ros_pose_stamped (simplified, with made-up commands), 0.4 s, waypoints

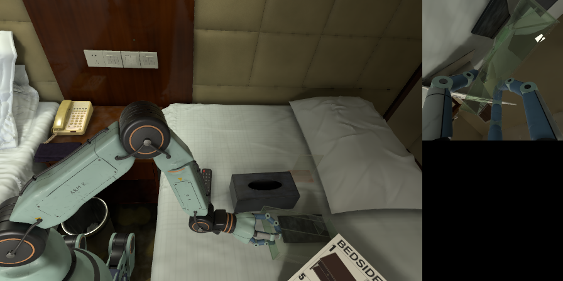R 34 -668 683, -14 -96 -25, 20 -28 94, 27, tips 0 -36 146, 6 13 141, -5 14 141. Base. Camera -297 -386 1444, 70 -9 -71, -6 -100 7
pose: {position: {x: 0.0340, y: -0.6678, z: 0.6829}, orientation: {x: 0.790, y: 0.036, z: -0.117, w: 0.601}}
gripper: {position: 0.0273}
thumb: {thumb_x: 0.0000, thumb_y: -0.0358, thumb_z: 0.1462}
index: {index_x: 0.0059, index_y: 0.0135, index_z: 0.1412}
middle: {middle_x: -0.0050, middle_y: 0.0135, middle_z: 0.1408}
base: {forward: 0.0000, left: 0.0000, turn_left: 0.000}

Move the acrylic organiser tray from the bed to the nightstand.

pose: {position: {x: 0.0072, y: -0.5636, z: 0.7343}, orientation: {x: 0.848, y: 0.103, z: -0.076, w: 0.514}}
gripper: {position: 0.0129}
thumb: {thumb_x: 0.0000, thumb_y: -0.0019, thumb_z: 0.1311}
index: {index_x: -0.0120, index_y: -0.0069, index_z: 0.1237}
middle: {middle_x: 0.0111, middle_y: -0.0060, middle_z: 0.1242}
base: {forward: -0.0001, left: 0.0000, turn_left: 0.000}
